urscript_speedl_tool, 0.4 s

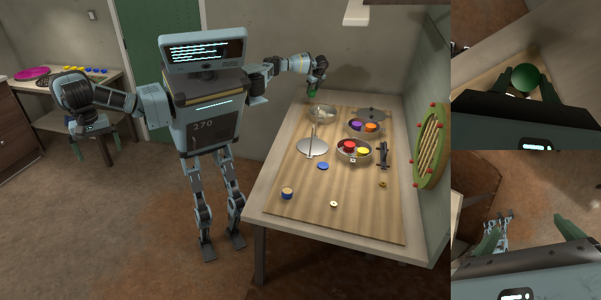R -450 545 788, 0 100 0, -92 0 -39, 110. L 502 849 1782, -12 97 22, 89 0 46, 55. Base. Camera 973, -4 58 81, 100 7 0

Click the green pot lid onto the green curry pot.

speedl(in_tool([0.000, 0.000, 0.000, 0.00, 0.00, 0.00]), a=5) # right
rq_move(0) # right
speedl(in_tool([-0.198, -0.084, -0.095, -0.12, 0.00, 0.47]), a=5) # left
rq_move(150) # left
set_base([0.000, 0.000, 0.000])
